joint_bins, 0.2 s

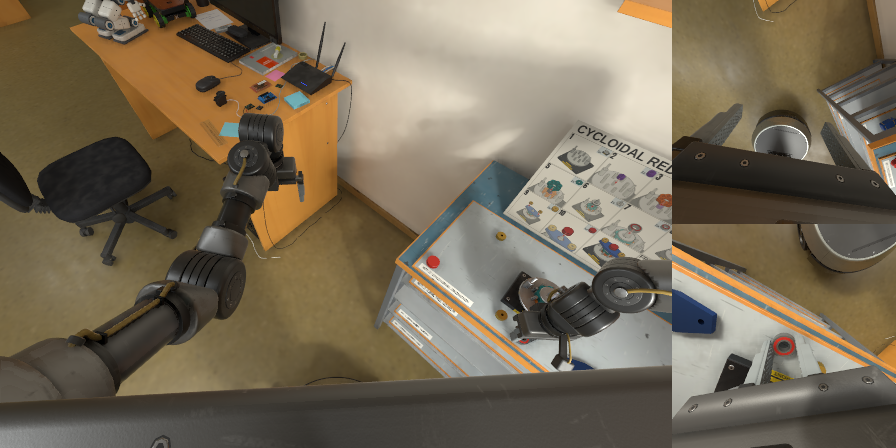R joints 55 70 -112 111 -39 -28 -55, 274 -454 22, 0 0 -100, 10 100 0, 31. L joints 38 -9 -12 68 3 -107 12, 621 121 148, 0 0 -100, 0 -100 0, 110. Torso joints 826. Base. Camera 121 -4 769, 55 -3 -83, -5 -100 0

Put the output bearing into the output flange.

129 129 128 130 126 128 129 0 128 128 128 128 128 128 128 255 128 128 128 128
